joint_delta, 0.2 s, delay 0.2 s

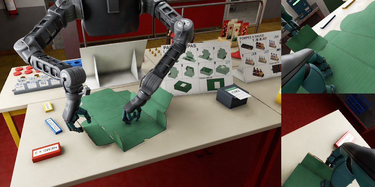R joints 59 42 -67 80 59 -89 107, 592 -264 897, -14 45 -88, 28 -84 -47, 31, tips 15 25 124, 24 70 126, 6 70 126, -10 41 66. L joints 73 17 -107 70 -70 36 131, 531 -37 816, 1 2 -100, -5 100 2, 23, tips 15 -28 123, 24 -66 124, 6 -66 124, -10 -42 60. Torso joints 398. Base. Camera 1353 -245 1474, -82 25 -51, 31 95 -3

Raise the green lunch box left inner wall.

R538461456586455409617498t500501500i500498499m500498500r500500499 L491500488496492494501499t500498500i500499501m500498501r500500500 T497 B500500500
